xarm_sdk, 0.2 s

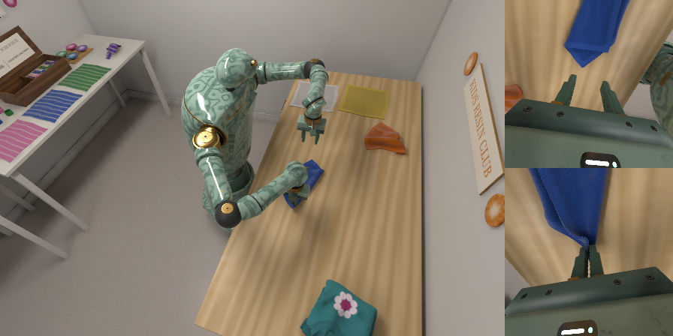R 469 -251 857, 0 0 -100, 100 1 0, 6. L 469 0 982, 0 1 -100, -100 -2 0, 46. Base. Camera 588 -836 1894, -27 54 -80, 93 34 -8
right.set_servo_cartesian([469.1, -250.6, 857.5, -179.9, -0.2, 90.5])
right.set_gripper_position(44)
left.set_servo_cartesian([469.2, -0.4, 982.2, -179.9, 0.4, -88.8])
left.set_gripper_position(353)
base.move(0.0, 0.0, 0.0)

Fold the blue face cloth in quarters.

right.set_servo_cartesian([468.8, -255.4, 853.8, -179.9, 0.0, 90.5])
right.set_gripper_position(56)
left.set_servo_cartesian([468.5, -6.1, 981.4, -179.7, 0.2, -88.9])
